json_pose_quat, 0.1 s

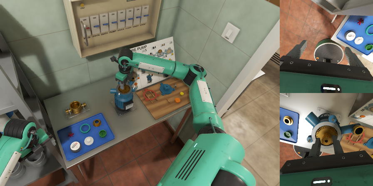R 609 -378 205, 0 0 -100, 14 -99 0, 33. L 608 156 205, 0 0 -100, 0 -100 0, 110. Base. Camera 155 158 996, 34 -54 -77, -78 -62 9
{"right": {"position": [0.609, -0.378, 0.205], "rotation": [0.002, -0.998, -0.069, -0.002], "gripper": 0.033}, "left": {"position": [0.608, 0.156, 0.205], "rotation": [0.001, -1.000, 0.000, 0.001], "gripper": 0.110}, "base": [0.000, 0.000, 0.000]}

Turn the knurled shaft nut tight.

{"right": {"position": [0.610, -0.378, 0.205], "rotation": [0.003, -0.998, -0.069, -0.001], "gripper": 0.000}}
